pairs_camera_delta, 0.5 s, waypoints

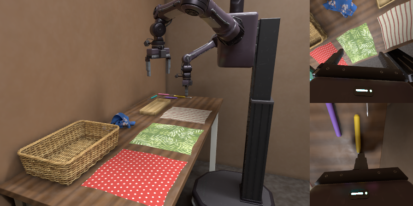R 258 -72 1820, 3 96 28, 37 -27 89, 0. L 19 -155 1137, 3 96 28, 81 -19 56, 110. Base. Camera 489, -3 -96 -29

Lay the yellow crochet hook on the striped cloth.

R: position x=-34 y=-14 z=+5 rotation rx=+0.3 ry=+3.8 rz=+1.2 grip=+37 | L: position x=+1 y=+0 z=-1 rotation rx=+0.0 ry=+0.0 rz=+0.1 | base forward=+0 left=+0 turn_left=+0.0
